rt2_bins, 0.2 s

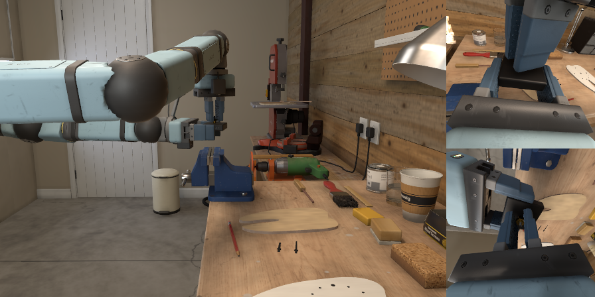R 688 -395 240, 0 0 -100, 89 -46 0, 14. L 685 -392 202, 56 -83 0, -83 -56 0, 55. Camera 32 -1099 341, 69 70 -19, 72 -70 -1

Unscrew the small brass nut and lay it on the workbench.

0 128 128 128 128 128 217 255 128 128 128 128 128 128 132
